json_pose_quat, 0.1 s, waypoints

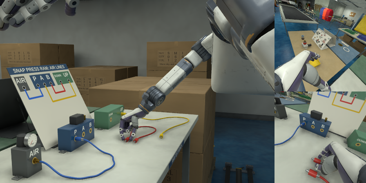R 513 -282 15, -3 39 -92, 100 7 0, 10, tips 15 29 124, 15 64 126, 6 44 74, -10 40 66, -22 39 60. L 320 492 444, 69 -26 -68, -27 -96 9, 96, tips 15 12 123, 21 -106 124, 4 -106 125, -13 -107 122, -28 -104 102. Base. Camera 59 804 387, 35 -93 -14, -94 -35 0
{"right": {"position": [0.513, -0.282, 0.015], "rotation": [0.146, -0.669, -0.716, -0.134], "gripper": 0.010, "thumb": [0.015, 0.029, 0.124], "index": [0.015, 0.064, 0.126], "middle": [0.006, 0.044, 0.074], "ring": [-0.010, 0.040, 0.066], "little": [-0.022, 0.039, 0.060]}, "left": {"position": [0.320, 0.492, 0.444], "rotation": [0.098, 0.909, -0.109, 0.390], "gripper": 0.096, "thumb": [0.015, 0.012, 0.123], "index": [0.021, -0.106, 0.124], "middle": [0.004, -0.106, 0.125], "ring": [-0.013, -0.107, 0.122], "little": [-0.028, -0.104, 0.102]}, "base": [0.000, 0.000, 0.000]}

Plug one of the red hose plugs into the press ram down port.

{"right": {"position": [0.512, -0.283, 0.014], "rotation": [0.147, -0.670, -0.715, -0.132], "gripper": 0.000, "thumb": [0.015, 0.035, 0.124], "index": [0.016, 0.054, 0.125], "little": [-0.021, 0.040, 0.059]}, "left": {"position": [0.320, 0.491, 0.444]}, "base": [0.000, -0.001, 0.000]}
